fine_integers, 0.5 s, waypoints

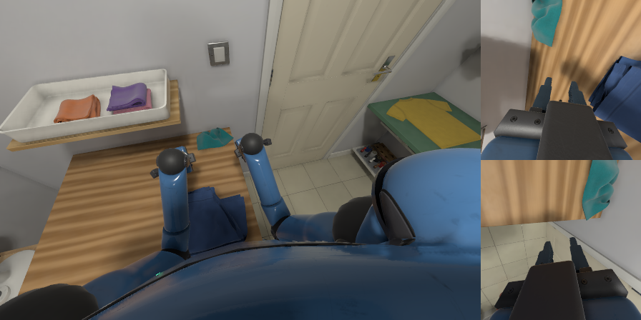R 522 -140 908, 50 0 -87, 84 26 48, 36. L 507 105 953, 57 0 -82, -82 -9 -56, 36. Base. Camera 98 -18 1514, 53 -14 -84, -26 -97 0
52198,-13995,90751,16415,21312,4348,3561,50701,10482,95304,-19671,18023,-6104,3593,0,0,0

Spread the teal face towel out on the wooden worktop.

58225,-10999,89140,16765,21300,4282,3261,51081,10397,94440,-19652,18369,-5857,3593,1,20,2
